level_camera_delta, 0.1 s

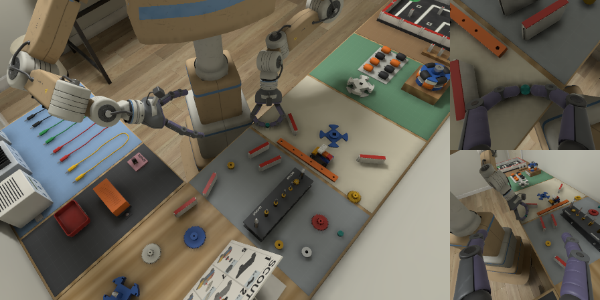R -145 626 506, 75 55 36, 34 15 -93, 126, tips 0 -74 146, 0 74 147. L 88 865 617, -2 87 -49, -100 0 4, 16, tips 0 17 130, 0 -16 130. Base. Camera 865, -7 85 52, 100 8 0

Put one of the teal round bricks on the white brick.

R500500500 L500501500500500500496t500500500i500502500 B500500500
